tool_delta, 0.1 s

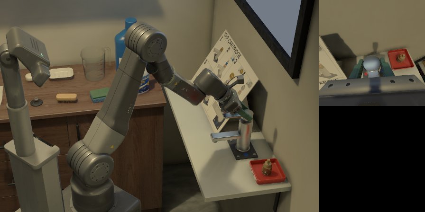R 343 1144 1526, 72 69 7, 9 1 -100, 45. Base. Camera 2183, 1 59 81, 100 -1 0

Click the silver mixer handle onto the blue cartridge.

R497500503500500500490 B500500500
